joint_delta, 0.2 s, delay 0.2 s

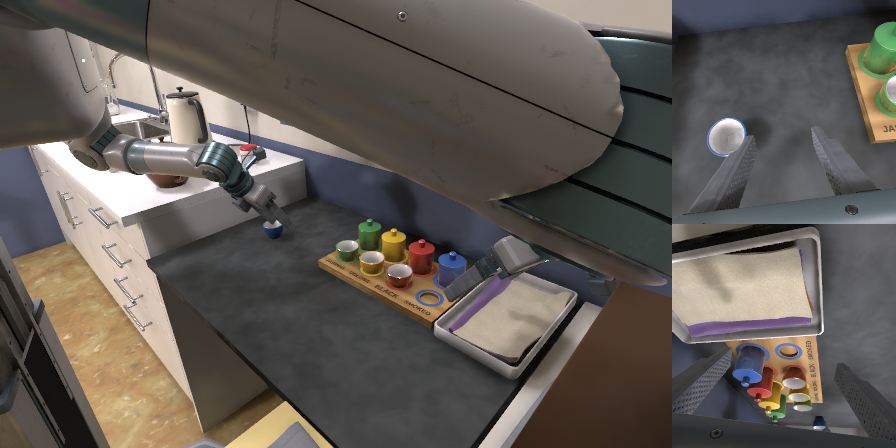R joints 62 39 -90 71 -66 50 103, 650 -180 913, 0 60 -80, -100 0 0, 128. L joints -9 40 -35 125 -8 -78 72, 433 324 866, 55 21 -81, 37 -93 0, 69. Torso joints 920. Base. Camera 187 -599 1331, 36 82 -45, 91 -42 -4

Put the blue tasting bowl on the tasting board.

R500500500499500500500500 L448580546488542573533500 B500500500
